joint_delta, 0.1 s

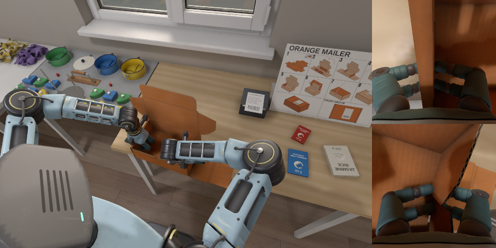R joints 97 26 -116 116 -117 82 -3, 441 -108 2, 38 -24 -89, 9 -95 29, 1, tips 18 -7 108, 19 10 109, -19 9 108, -19 -7 105. L joints 108 35 -125 110 -86 62 -26, 437 131 6, 5 0 -100, -9 -100 -1, 4, tips 19 5 105, 19 -15 104, -19 -15 104, -19 6 104. Torso joints 612. Base. Camera 60 -249 821, 54 23 -81, 30 -95 -7

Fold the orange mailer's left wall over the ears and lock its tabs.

R494532522496538482505509t500494501i500506500m500506500r500494500 L497503500494505501490507t500506500i500496501m500495501r500506500 B500500500
